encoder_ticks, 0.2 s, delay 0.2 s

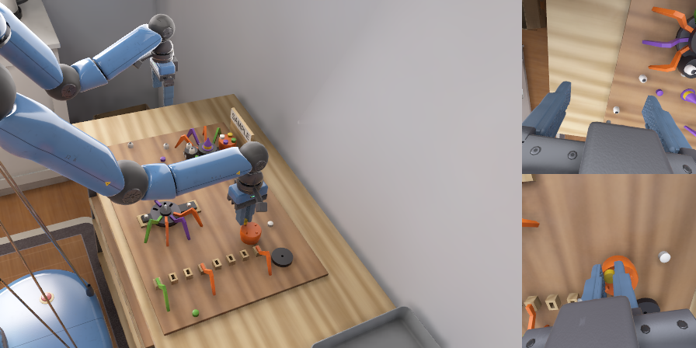R joints -2 32 59 0 -92 -93, 622 -197 68, -1 1 -100, 100 9 -1, 15. L joints 10 25 89 0 -114 -10, 565 302 166, 0 0 -100, 0 -100 0, 94. Torso joints 699. Camera 117 -1018 1119, 40 62 -67, 88 -45 12
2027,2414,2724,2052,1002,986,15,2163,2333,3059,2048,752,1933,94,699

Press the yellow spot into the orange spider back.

2031,2421,2708,2052,1012,983,0,2163,2333,3058,2048,752,1933,94,700
